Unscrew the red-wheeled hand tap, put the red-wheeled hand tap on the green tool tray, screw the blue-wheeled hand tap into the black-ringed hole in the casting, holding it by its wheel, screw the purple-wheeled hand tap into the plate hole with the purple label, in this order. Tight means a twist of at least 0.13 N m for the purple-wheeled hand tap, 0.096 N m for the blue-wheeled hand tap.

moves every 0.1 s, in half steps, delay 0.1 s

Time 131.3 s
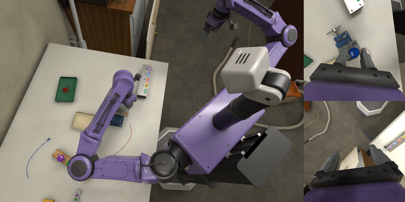C568 R583673408500600500425500434094e658652392 L484708330500600500567500425040e450681258

L500500500500492500500
L500500500500454500500
L500500500500408500500
L500498500500372500500e497462490
L500498500500356500500
L500498500500352500500
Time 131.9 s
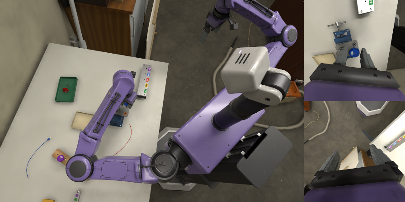C568 R583673408500600500425500434094e658652392 L484708330500600500590500456040e450677257

L500500500500352500500e499460491
L500500500500352500500
L500500500500352500500
L500500500500352500500e501466490
L500500500500352500500
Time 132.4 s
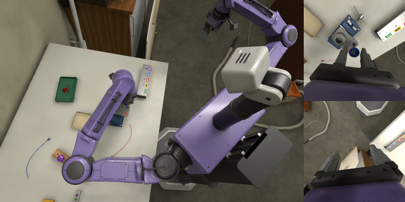C568 R583673408500600500425500434094e658652392 L484708330500600500583500556040e449668255

L500500500500352500500
L499498498501352502500e504466491
L499498498500352500500
L500498500500352500500e504472495
L500500500500352500500
